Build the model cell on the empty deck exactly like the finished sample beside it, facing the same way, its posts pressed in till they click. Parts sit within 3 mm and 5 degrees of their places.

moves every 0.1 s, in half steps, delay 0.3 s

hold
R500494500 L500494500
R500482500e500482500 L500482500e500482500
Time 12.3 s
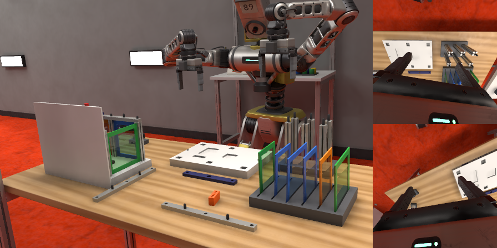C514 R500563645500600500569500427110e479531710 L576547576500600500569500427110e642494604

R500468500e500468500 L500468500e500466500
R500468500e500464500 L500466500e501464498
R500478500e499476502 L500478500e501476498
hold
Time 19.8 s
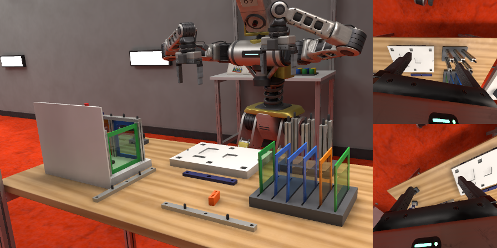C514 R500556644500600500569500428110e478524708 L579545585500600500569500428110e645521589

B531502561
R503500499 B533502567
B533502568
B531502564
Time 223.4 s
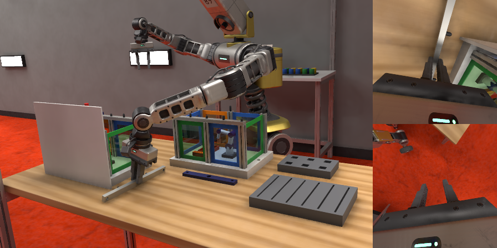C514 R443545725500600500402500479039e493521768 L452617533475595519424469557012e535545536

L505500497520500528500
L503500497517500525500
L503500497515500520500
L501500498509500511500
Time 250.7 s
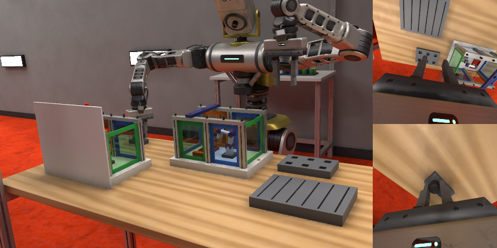C514 R443614652500600500410500456024e448536720 L569545520500600500417500556038e629522545

R529434470
R549434449e479478455 Le500500500
R569438432e472474432
R578442423e471476410
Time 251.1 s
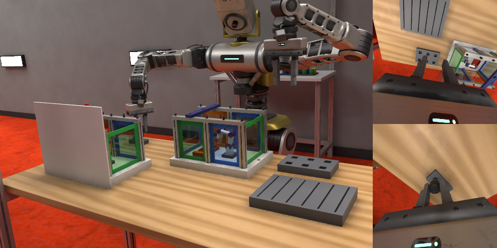C514 R445604650499600500410499456024e448534720 L569545520500600500417500556038e629522545

R579444421e475472403
R578444423
R579444421
R579446421
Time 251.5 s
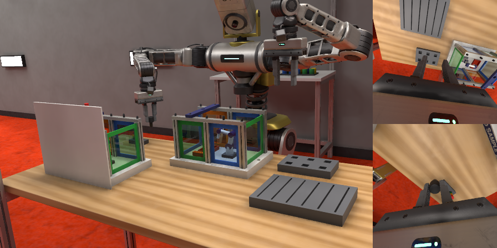C514 R460590635499600500410499456024e442528702 L569545520500600500417500556038e629522545

R579446421
R579444421
R579444421e533460393
R578446423e544456399
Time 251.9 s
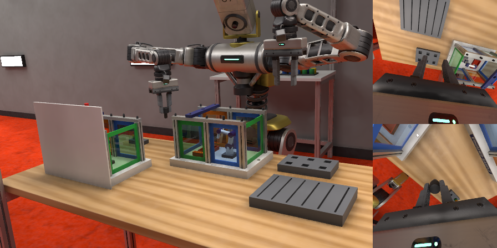C514 R478578618499600500410499456024e442520677 L569545520500600500417500556038e629522545

R578446423
R575450426
R569460432
R554480444
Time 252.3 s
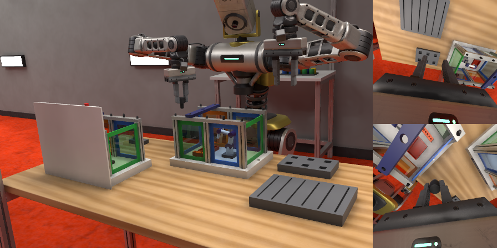C514 R495565600499600500410500456024e452511654 L569545520500600500417500556038e629521545

R539504460
R520526479
R504536493
R500526500
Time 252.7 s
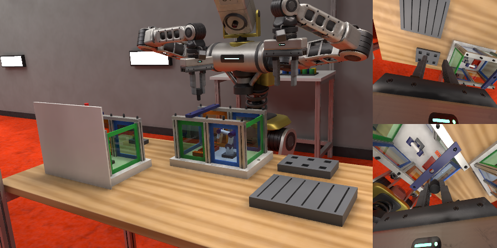C514 R509558587499600500410500456024e463508640 L569545520500600500417500556038e629522545

hold
hold
R497500501
hold
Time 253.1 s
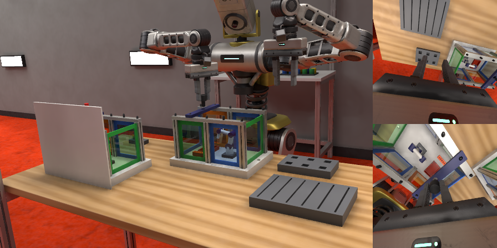C514 R511564585500600500410500456024e463511639 L569545520500600500417500556038e629521545

R497504501
R497508501
R498510499
R498512499
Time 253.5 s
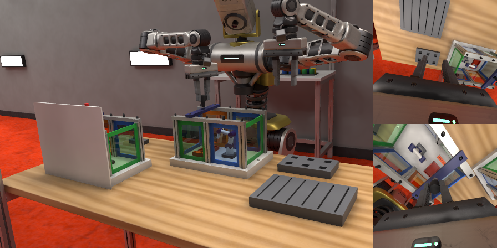C514 R511564585500600500410500456024e463511639 L569545520500600500417500556038e629521545

R500512500
R500512500
R500510500
R500510500
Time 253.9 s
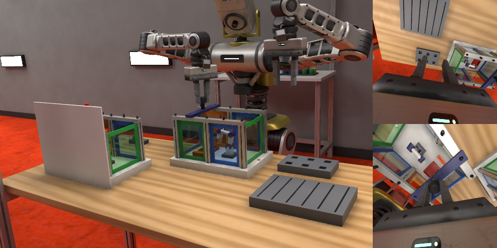C514 R510567585500600500410500456024e462512639 L569545520500600500417500556038e629522545

R500510500
R500512500
R500512500
R500512500
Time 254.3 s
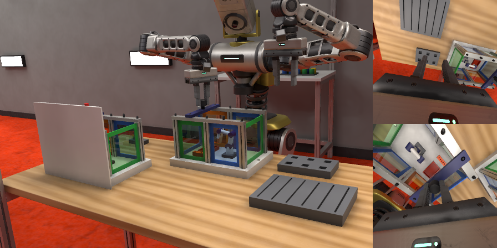C514 R510569585500600500410499456024e462513639 L569545520500600500417500556038e629522545

R500510500
R500508500
R500508500
R500500500
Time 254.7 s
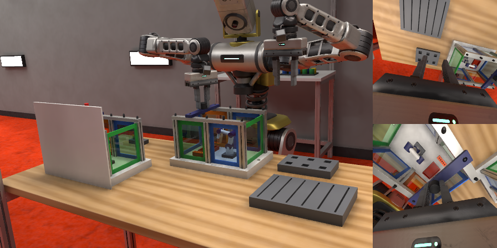C514 R510571585500600500410500456024e462515639 L569545520500600500417500556038e629521545

hold
hold
hold
hold
hold
